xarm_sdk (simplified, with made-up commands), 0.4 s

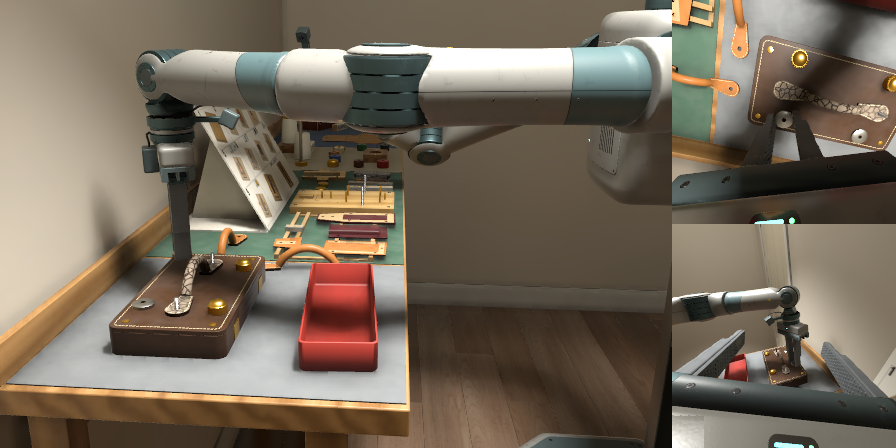R 711 -16 282, 24 97 -7, 93 -25 -26, 128. L 797 236 70, -1 -1 -100, -40 92 0, 29. Base. Camera 456 1162 398, 11 -95 -29, -99 -11 0
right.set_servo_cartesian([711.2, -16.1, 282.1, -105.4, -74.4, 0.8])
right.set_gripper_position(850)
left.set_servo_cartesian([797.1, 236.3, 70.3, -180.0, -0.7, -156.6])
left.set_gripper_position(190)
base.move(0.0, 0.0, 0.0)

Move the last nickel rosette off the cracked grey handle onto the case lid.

right.set_servo_cartesian([710.8, -16.2, 282.4, -105.4, -74.5, 0.8])
left.set_servo_cartesian([805.3, 239.5, 50.0, -179.8, 0.0, -168.3])
left.set_gripper_position(290)
base.move(0.1, 0.0, 0.0)
